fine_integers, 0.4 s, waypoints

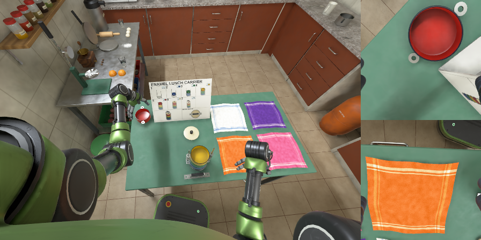R 399 -300 1002, -1 0 -100, -42 91 0, 126, tips 0 -75 146, 12 74 147, -12 74 147. L 617 401 979, -1 0 -100, 86 -51 -1, 126, tips 0 75 145, 12 -74 147, -12 -74 146. Base. Camera 101 15 1792, 52 11 -85, 21 -98 0
39858,-29985,100225,6769,-30603,-41,12610,0,-7485,14559,1151,7362,14674,-1152,7362,14674,61657,40125,97919,-27292,-15494,142,12610,0,7485,14524,1152,-7379,14665,-1151,-7355,14632,0,0,0

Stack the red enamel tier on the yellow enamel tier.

39856,-29954,99982,6768,-30600,-43,12610,0,-7483,14560,1151,7361,14675,-1152,7361,14675,65835,41959,94449,-26225,-17184,-12,12610,0,7478,14529,1151,-7360,14676,-1151,-7347,14638,4,4,1
